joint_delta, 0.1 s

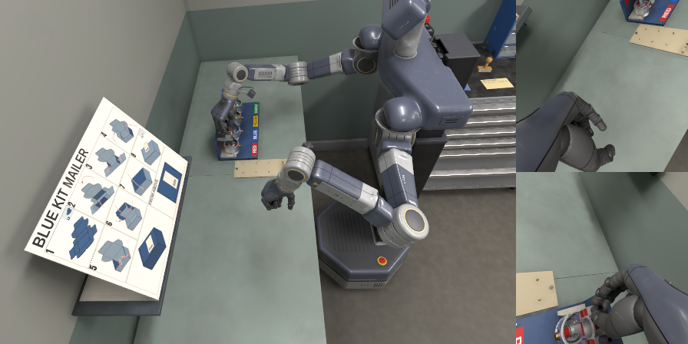R joints 17 70 -49 60 61 -76 -18, 646 -68 156, -1 0 -100, 68 73 -1, 5, tips 15 37 124, 24 57 126, 6 57 126, -10 40 64, -21 39 58. L joints 78 87 -63 96 92 -96 -7, 419 373 241, -24 11 -96, -88 40 26, 12, tips 15 -27 124, 15 -65 125, 7 -43 74, -10 -40 66, -22 -39 60. Torso joints 591. Base. Camera 408 928 1074, 9 -64 -77, -100 -3 -9

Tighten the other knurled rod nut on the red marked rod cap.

R505484469577375501745495t501512496i499493497m500492496r500500497l501500497 L500500501500501500500499t500500500i499500500m500500500r500500500l500500500 B500500500
